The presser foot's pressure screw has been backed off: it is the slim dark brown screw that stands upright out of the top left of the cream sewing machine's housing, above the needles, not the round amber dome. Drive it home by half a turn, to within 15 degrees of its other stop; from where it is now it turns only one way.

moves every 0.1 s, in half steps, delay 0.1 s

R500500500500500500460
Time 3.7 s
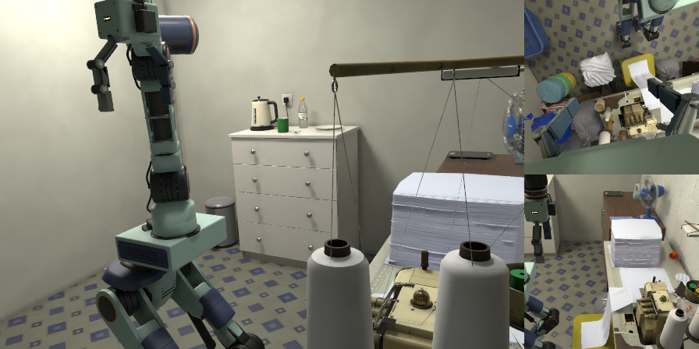C513 R441506446500600499550501586138e431481521

R515508498500496497460
R539518492500492494460
R564532487499488489460
R584540483499484486460
R595544483499482483460
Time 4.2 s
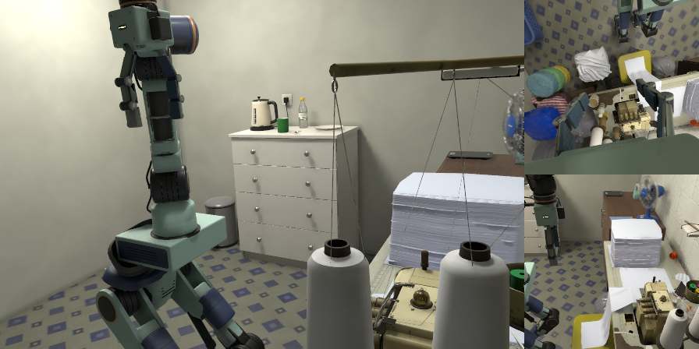C513 R451511444506600499544498590097e432481521

R599546481499480483460
R597548481499480483462
R595548483499482483500
R597548484497480482500
R595546483497480482500
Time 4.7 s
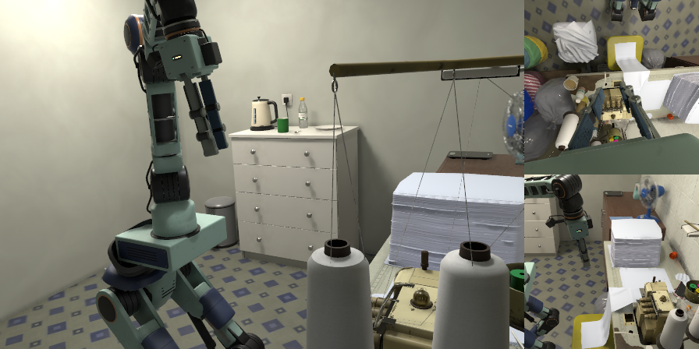C513 R477523439520598501527493596037e436483517

R595546483499482483500
R597548481499482483500
R598548482497480482500
R597550484497480482500
R595550483497482482500
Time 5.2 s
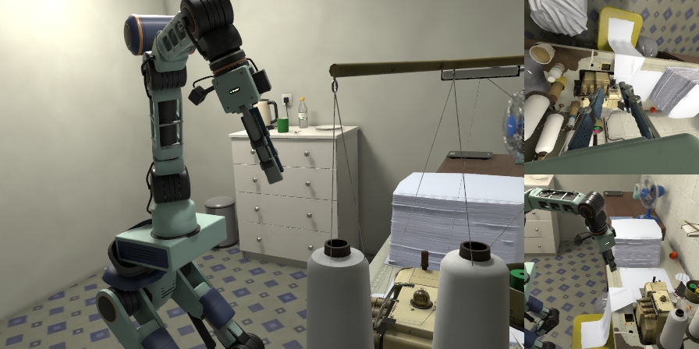C513 R503536434534594505507492599037e441487509

R594550484497482482500
R594548484497480482500
R595550485497480482500
R595552485499482483500
R594552487499482483500
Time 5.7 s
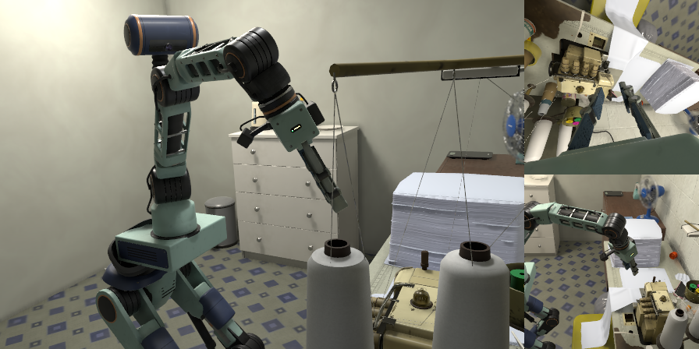C513 R529550429547588512488493599037e449496497

R593554488497480482500
R593556491497480482500
R586554493499484483500
R576552495499486483500
R557544499499488486500
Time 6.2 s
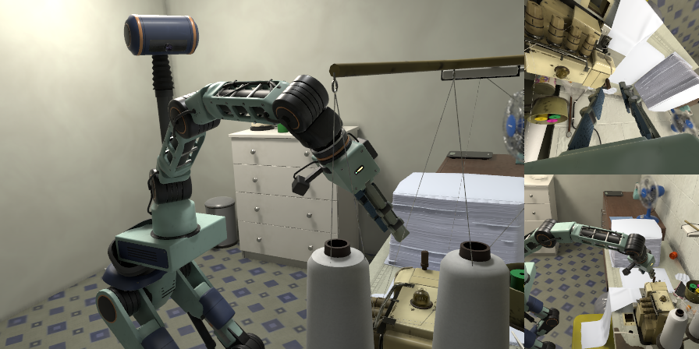C513 R553565427556580520470497595037e461513484

R541534502498490490500
R524522503498494493500
hold
hold
hold
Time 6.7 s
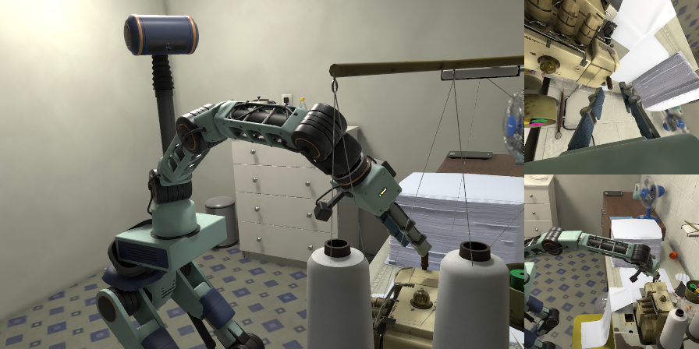C513 R561571427560576523464500593037e465521480

R503502500
R513514501
R521526503
R526532504
R523528504
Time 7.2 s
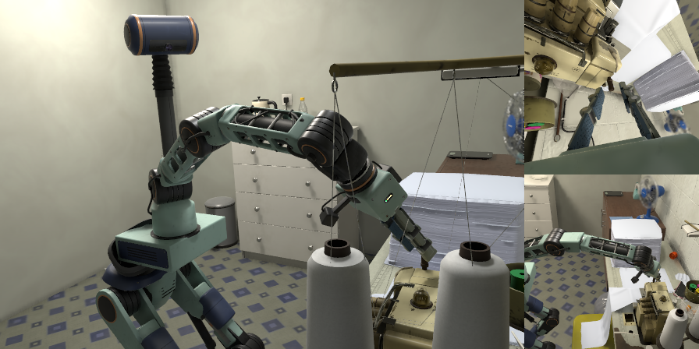C513 R565576428560576523464500593037e467524480

R517520505
R512514505
hold
hold
R500500500
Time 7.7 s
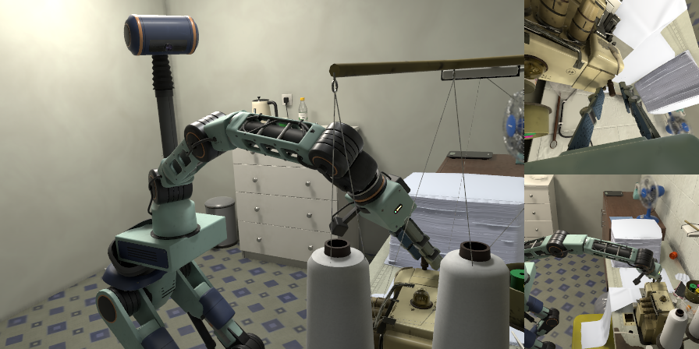C513 R567579429560576523464500593037e469526480

R500500500500500500463
hold
hold
hold
hold
hold
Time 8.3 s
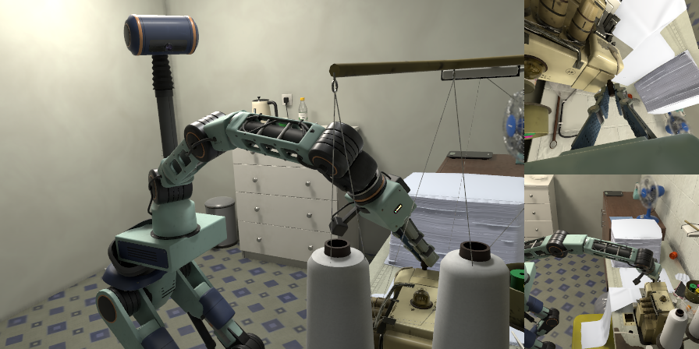C513 R567579429560576523464500593014e469526480

hold
hold
R501500498500510500500
R500500500500526500500
R500500500499536502500
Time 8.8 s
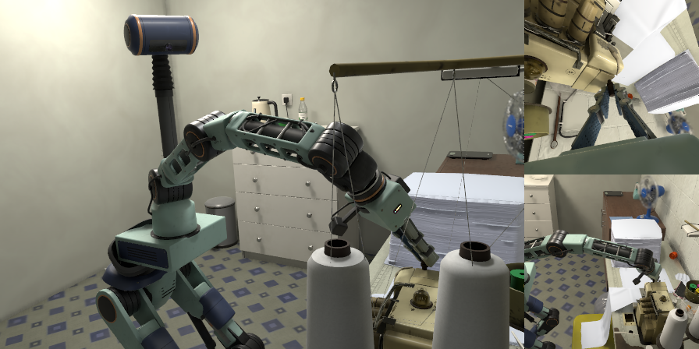C513 R567579429561576522466500594013e468524481

R500500500499538502500
R499500502502540501500
R499500502500540500500
R500500503500538500500
R500500503502538501500
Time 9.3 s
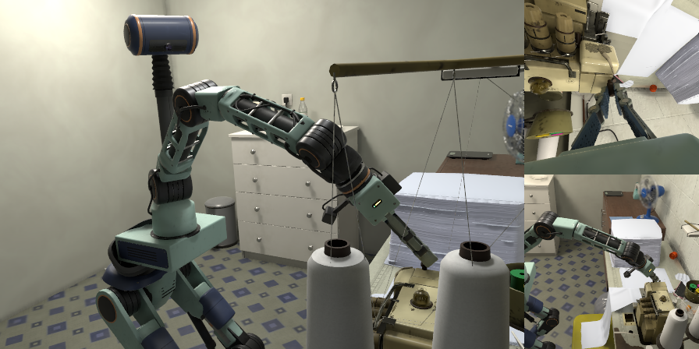C513 R567579429565576498503500600013e462506492

R500500503502538501500
R500502503502538501500
R500502503502538501500
R500502503502538501500
R500502503502538501500
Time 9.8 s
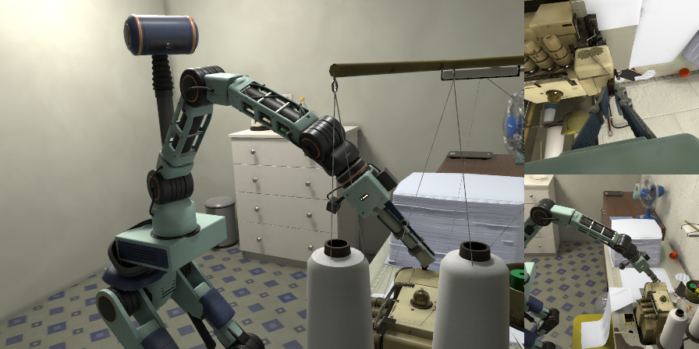C513 R567579430560576475539500592013e466498505

R500504503502538501500
R500504503502538501500
R500504503502538501500
R500504503502538501500
R500504503502538501500
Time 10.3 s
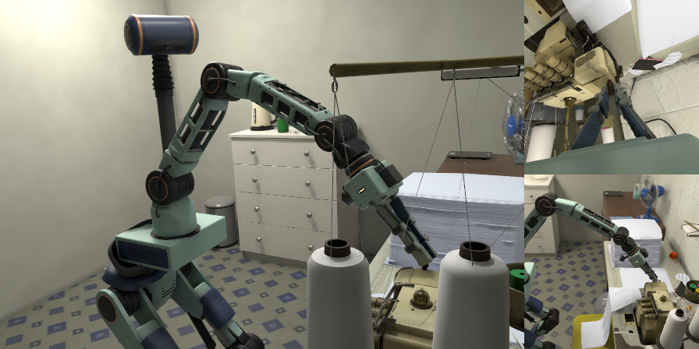C513 R568579430545577454572500570013e479498524

R500504503500540500500
R500504503500540500500
R500504503500538500500
R502504504500538500500
R503504503500540500500
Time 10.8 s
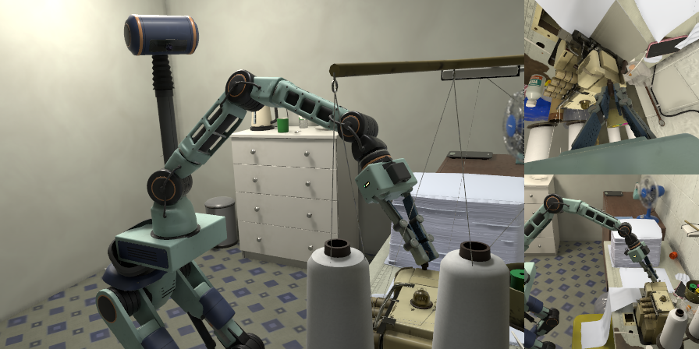C513 R568578430527576441591500542012e490505534

R503504503500540500500
R503504503500538500500
R503504503500538500500
R504502501500538500500
R504502501500538500500
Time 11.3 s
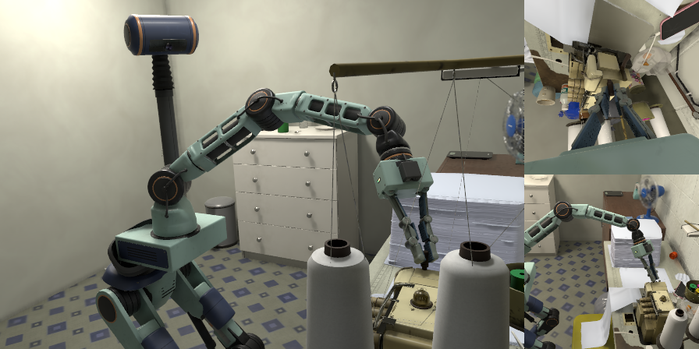C513 R569579430504577436600500506012e502518536

R504502501500532500518
R504504501500518500500
R503504500500498500500
R497502500500478500500
R496500502500464500500
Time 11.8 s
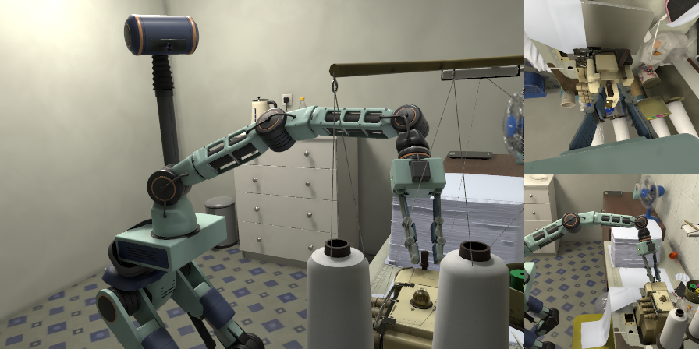C513 R569579430490577437599500485030e507529529

R497500503500460500500
R499502502500460500500
R499500502500462500500
R497498500500462500500
R498500499500462500500
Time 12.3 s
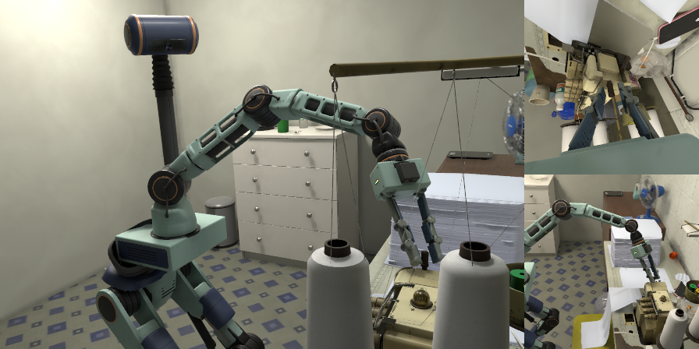C513 R569579431512576437598500519030e498513537

R497500500501462498500
R497500500503460500500
R498500499502460501500
R498500499500462500500
R500500500501462498500
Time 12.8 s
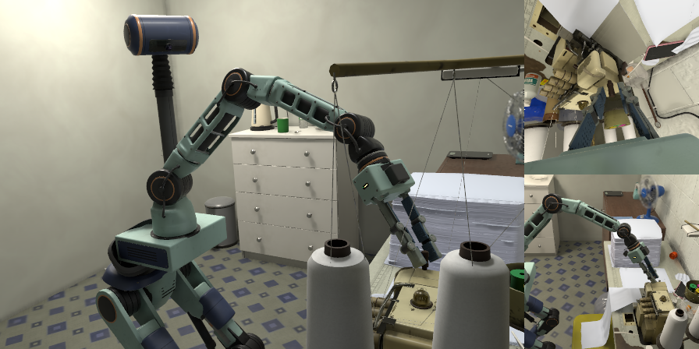C513 R568579430536577447583501556030e483500528

R497498497501462498500
R497500497500460500500
R498500499500460500500
R498498499501468498470
R500498500501480498500
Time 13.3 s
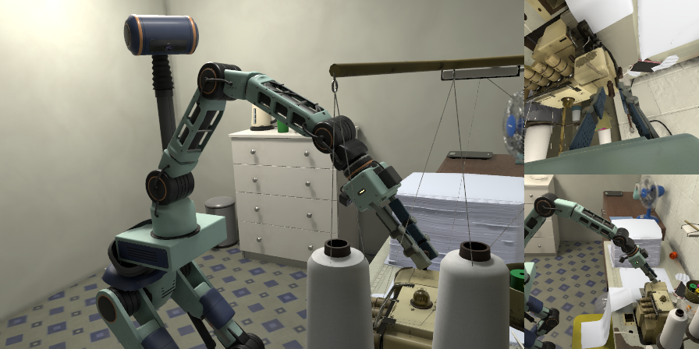C513 R568579430551577461561501580030e472496516

R502498501500490500500
R502500501
hold
hold
hold
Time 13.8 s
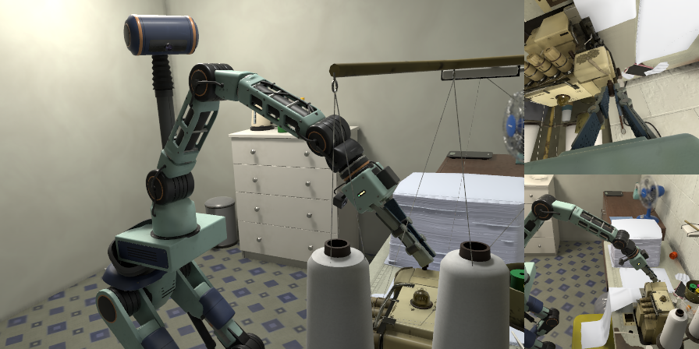C513 R567579430555576466553501585013e469496511

hold
R502502501502516501500
R502502501502534501500
R502502504500540500500
R502504504500538500500
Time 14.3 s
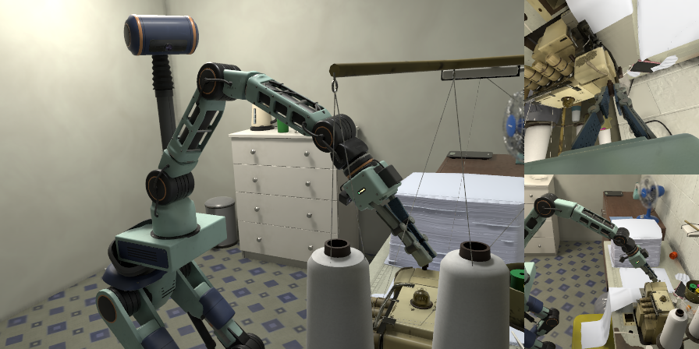C513 R568579430548577458566500575013e473497516

R502504501501540498500
R502504501501540498500
R502504501500540500500
R502504501500538500500
R502504501500538500500
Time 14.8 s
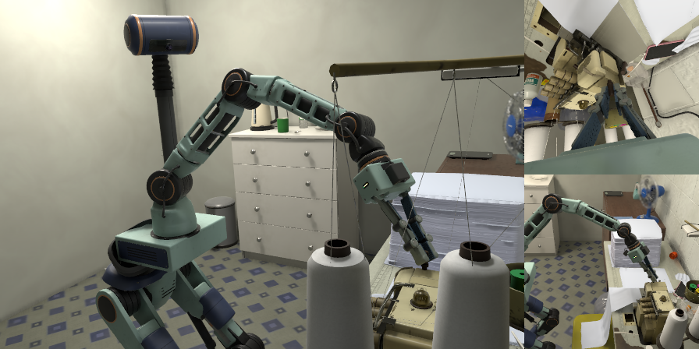C513 R568579430529577443589500546012e487502531

R503504500500540500500
R504504501498540499500
R504504501498538499500
R503502500498538499500
R504502498498540499500
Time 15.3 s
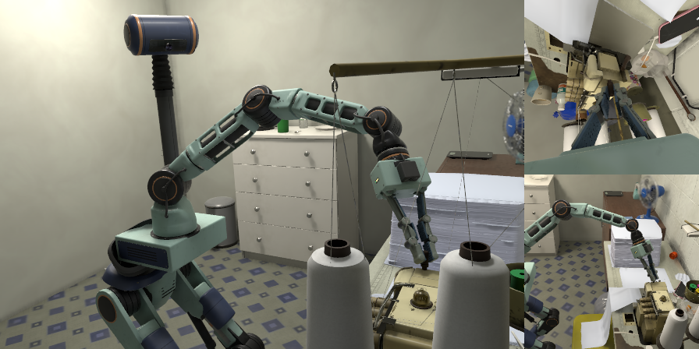C513 R568579431507577437599500511012e499515536

R504502498498540499500
R504502498497536500500
R504502498497522500500
hold
hold
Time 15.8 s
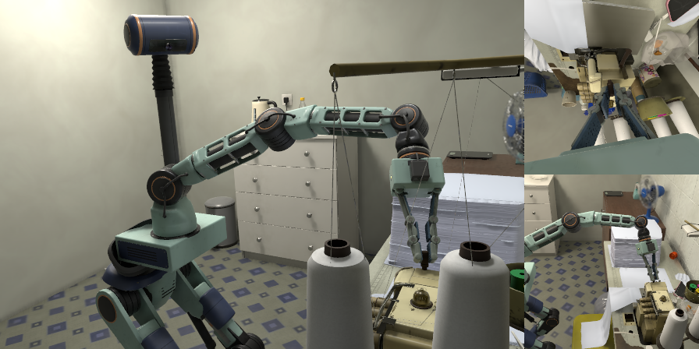C513 R569579431489577437598500482012e507530528

hold
R503502500500500500540
R503502500500500500540
R503502500500500500540
R498498499498500499538
R498498499
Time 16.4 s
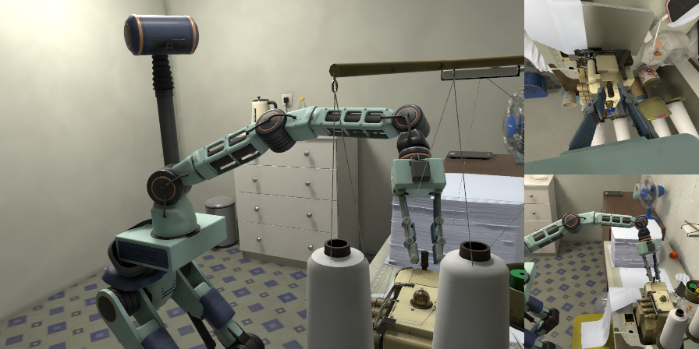C513 R569579431488577437598500482035e507531528

R500498500500500500500
hold
R498502499
R500496503
R502488510
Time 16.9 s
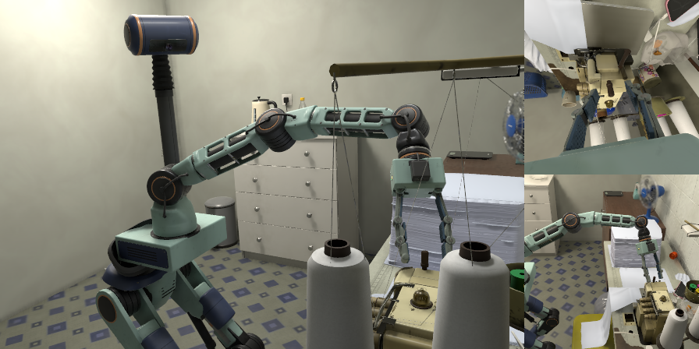C513 R569579431489577437598500482060e507530528

R503472524
R500456540
R494446556
R484442566e486456562
R479450567
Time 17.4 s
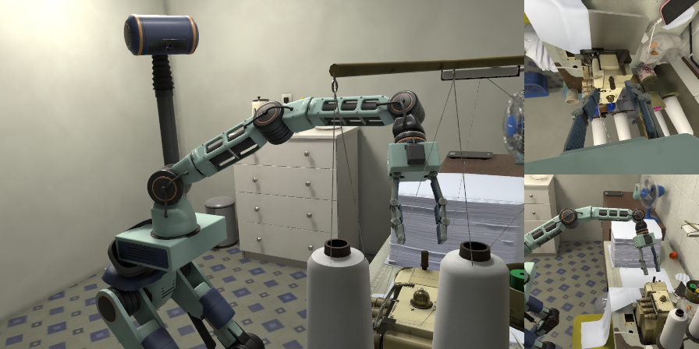C513 R569570439489577437598500483060e505524534

R475462558
R481476537
R490490515
R497500503
hold
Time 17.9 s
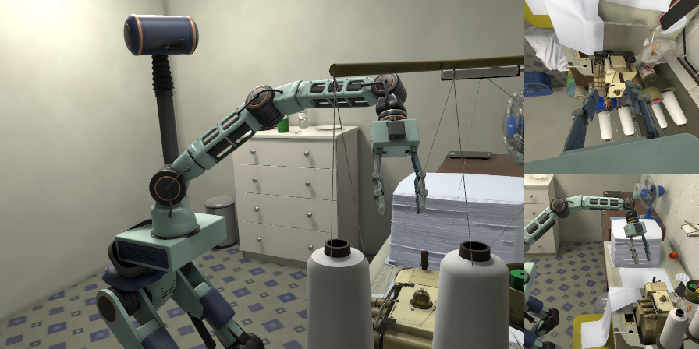C513 R564561451489577437598500483060e501515547

hold
hold
hold
hold
hold
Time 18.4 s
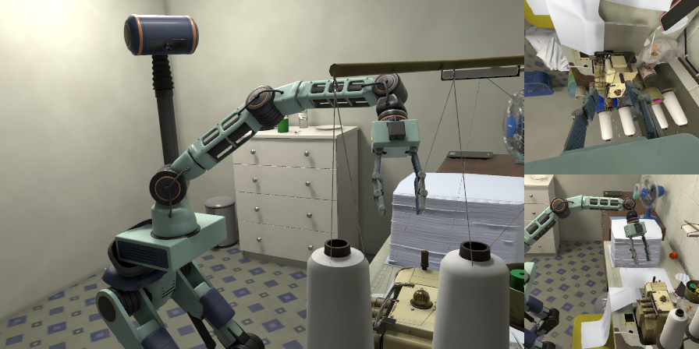C513 R564561451489577437598500482060e501515547

hold
hold
hold
hold
hold
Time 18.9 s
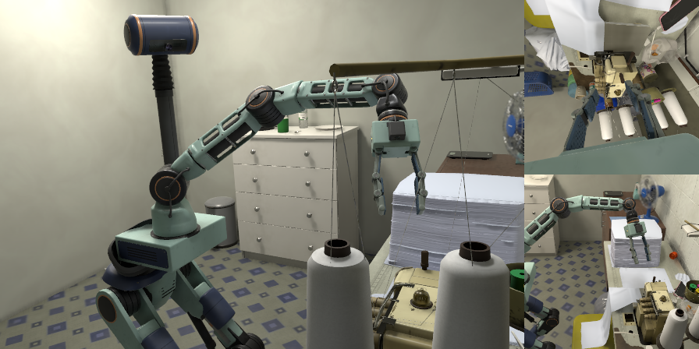C513 R564561451489577437598500482060e501515547

done
